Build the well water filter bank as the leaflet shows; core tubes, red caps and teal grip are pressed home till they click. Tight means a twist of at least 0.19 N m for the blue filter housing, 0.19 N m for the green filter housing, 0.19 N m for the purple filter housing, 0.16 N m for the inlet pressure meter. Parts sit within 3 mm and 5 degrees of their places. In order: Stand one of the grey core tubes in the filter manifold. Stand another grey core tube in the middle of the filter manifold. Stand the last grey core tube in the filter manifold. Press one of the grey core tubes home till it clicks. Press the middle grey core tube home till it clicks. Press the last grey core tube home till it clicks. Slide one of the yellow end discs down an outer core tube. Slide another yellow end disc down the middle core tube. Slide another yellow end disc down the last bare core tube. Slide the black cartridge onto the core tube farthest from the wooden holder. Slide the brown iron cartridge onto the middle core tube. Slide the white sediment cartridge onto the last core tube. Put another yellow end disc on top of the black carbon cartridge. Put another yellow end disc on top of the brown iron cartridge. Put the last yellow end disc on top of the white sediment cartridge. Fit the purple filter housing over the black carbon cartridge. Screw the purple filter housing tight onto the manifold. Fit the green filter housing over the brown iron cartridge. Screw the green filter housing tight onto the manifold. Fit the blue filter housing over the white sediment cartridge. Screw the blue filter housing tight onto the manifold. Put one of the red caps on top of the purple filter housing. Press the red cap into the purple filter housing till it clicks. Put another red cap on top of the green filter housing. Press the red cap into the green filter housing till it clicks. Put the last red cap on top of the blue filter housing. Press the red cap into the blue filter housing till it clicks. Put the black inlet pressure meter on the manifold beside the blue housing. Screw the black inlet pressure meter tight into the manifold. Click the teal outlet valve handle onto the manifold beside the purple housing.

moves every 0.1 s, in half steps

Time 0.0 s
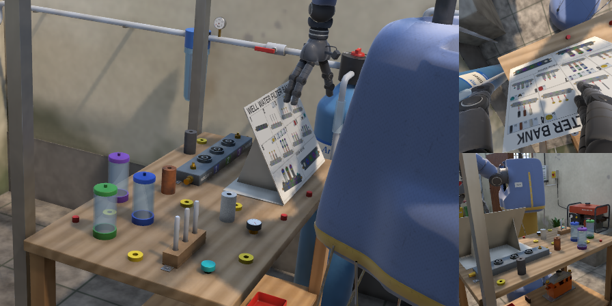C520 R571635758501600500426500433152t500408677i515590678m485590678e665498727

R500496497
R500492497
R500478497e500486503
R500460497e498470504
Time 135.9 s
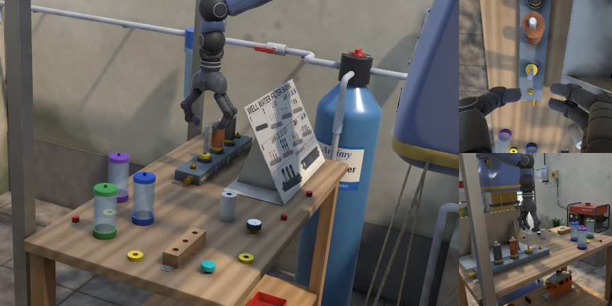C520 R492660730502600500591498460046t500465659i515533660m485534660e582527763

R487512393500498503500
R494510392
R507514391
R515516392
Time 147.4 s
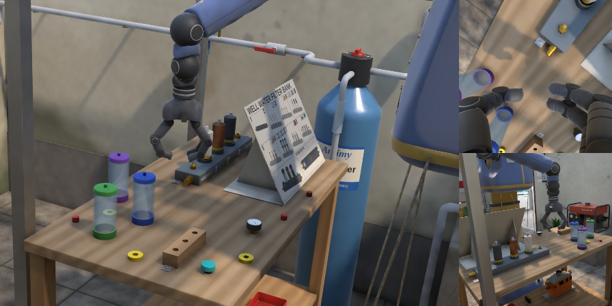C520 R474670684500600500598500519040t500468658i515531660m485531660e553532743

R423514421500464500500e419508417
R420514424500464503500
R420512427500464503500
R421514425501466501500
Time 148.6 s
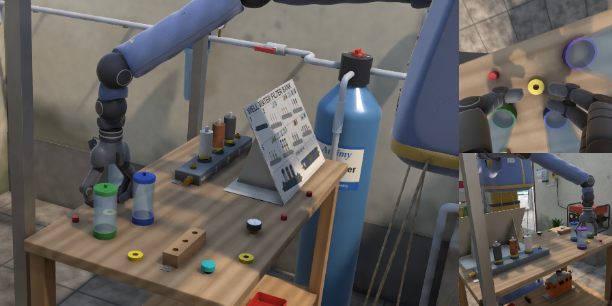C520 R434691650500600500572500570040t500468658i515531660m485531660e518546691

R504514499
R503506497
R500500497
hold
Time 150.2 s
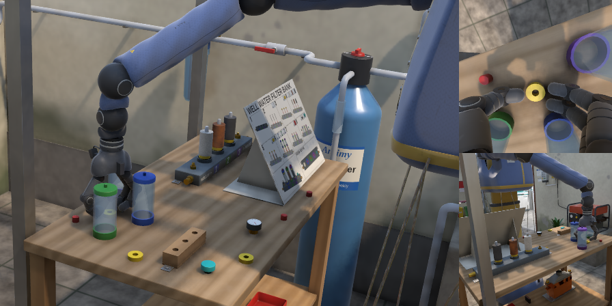C520 R434697650500600500572500570037t500470658i515530659m485530659e518551690

R501518499t500504501i500496501m500496501
R501506499i500495500m500496500
Rm500496500
Rt500503500i500495501m500495501
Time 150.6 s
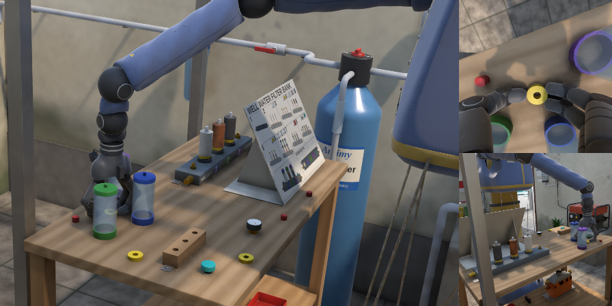C520 R434699650500600500572500570030t500473659i515525660m485526660e518553689

Ri500496501
Rt500498500i500500501m500496501
Rt500499499i500500499m500500499
Rt500502498i500499499m500499499
Rt500504498i500497499m500499499
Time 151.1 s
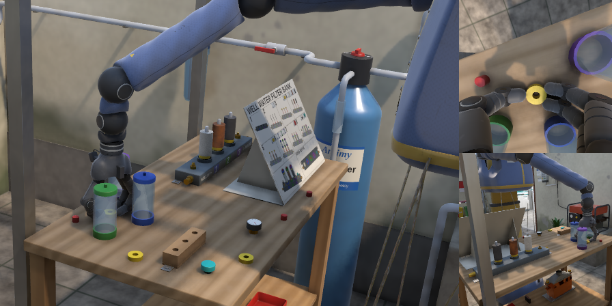C520 R434699650500600500572500570029t500473658i515524659m485523659e518553689

hold
R501496499t500504499m500497500
R501486499
R501470499500502500500i500497499
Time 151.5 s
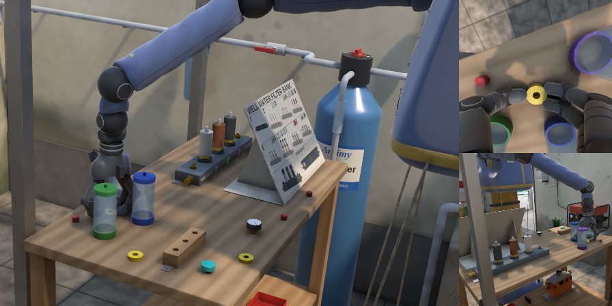C520 R434698650500600500572500570027t500474658i515524660m485523660e518552689

R503444500500506500500i500496499m500496499
R504422502500508500500t500504499
R507402507500512500500e504436529
R509392519501516499500e507432531
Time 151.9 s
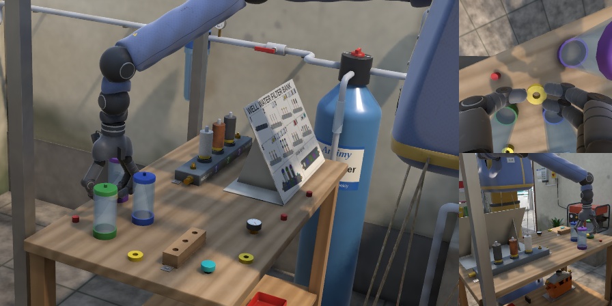C520 R435684651499600500576501565026t500474658i515523660m485523660e519542696

R514388530501516499500
R521396543499518499500
R527410562499520499500
R532424577500522497500
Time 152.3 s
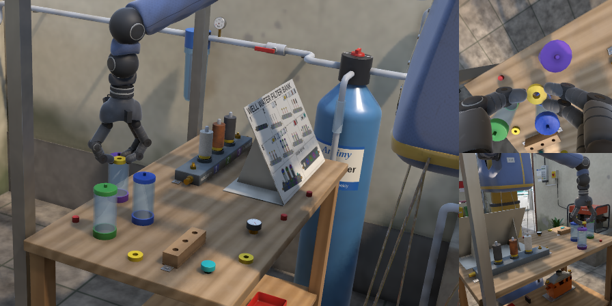C520 R438664658499600500583501556026t500474659i515523660m485523660e525528709

R537446588500522497500
R539464597499522499500
R542478603499522499500
R543484604500524497500e552492569
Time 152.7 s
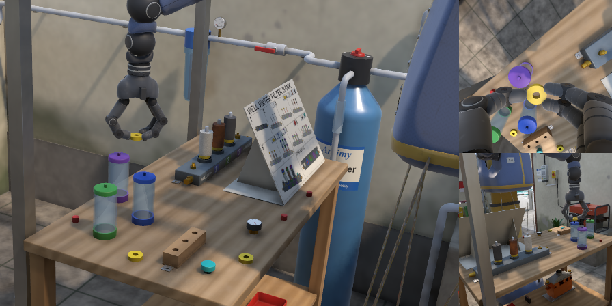C520 R447654681499600500592501540026t500474659i515523660m485523660e537523726

R545488603501524499500e552492563
R543488601501524499500e555496561
R548490600501524499500e558502561
R548488600500524500500e562500560
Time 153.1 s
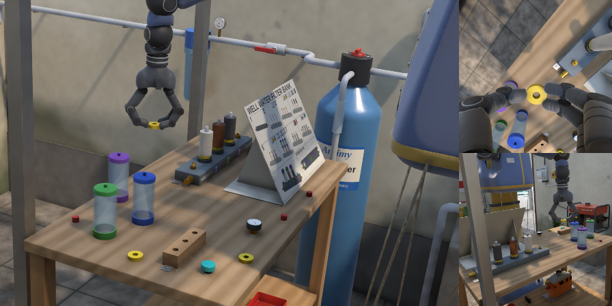C520 R456652700500600500597500525026t500474659i515523660m485523660e550521740

R549484601500526500500
R556490598500526497500
R555484596501524499500
R559488595500524500500
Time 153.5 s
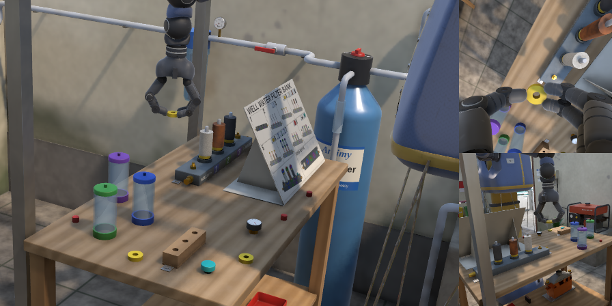C520 R469649725500600500600500504026t500474659i515523660m485523660e565520752

R562488592500524500500e567500547
R565486592501524499500e566498543
R566486591501522499500e570500542
R568492590501522499500e575502540
